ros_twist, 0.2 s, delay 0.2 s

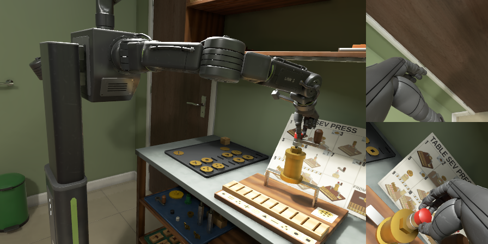R 508 -535 1089, -1 0 -100, 98 22 -1, 15, tips 6 24 103, 21 51 105, 3 53 105, -8 33 49, -18 34 44. L 294 607 1242, 31 14 -94, -85 -40 -34, 81, tips 13 10 103, 18 -89 104, 3 -90 105, -11 -90 102, -24 -88 86. Base. Camera -287 -917 1304, 60 76 -24, 79 -60 6

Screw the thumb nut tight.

right_twist: {linear: {x: 0.001, y: -0.004, z: 0.001}, angular: {x: 0.02, y: 0.00, z: -0.03}}
right_gripper: {position: 0.002}
right_thumb: {thumb_x: -0.069, thumb_y: -0.153, thumb_z: 0.071}
right_index: {index_x: 0.019, index_y: 0.067, index_z: 0.030}
right_middle: {middle_x: -0.012, middle_y: 0.075, middle_z: 0.036}
right_ring: {ring_x: 0.006, ring_y: -0.006, ring_z: 0.005}
right_little: {little_x: -0.002, little_y: -0.005, little_z: 0.006}
left_twist: {linear: {x: 0.000, y: 0.000, z: 0.000}, angular: {x: 0.00, y: 0.00, z: 0.00}}
left_gripper: {position: 0.081}
left_thumb: {thumb_x: 0.000, thumb_y: 0.000, thumb_z: 0.000}
left_index: {index_x: 0.000, index_y: 0.000, index_z: 0.000}
left_middle: {middle_x: 0.000, middle_y: 0.000, middle_z: 0.000}
left_ring: {ring_x: 0.000, ring_y: 0.000, ring_z: 0.000}
left_little: {little_x: 0.000, little_y: 0.000, little_z: 0.000}
cmd_vel: {linear: {x: 0.000, y: 0.000}, angular: {z: 0.00}}
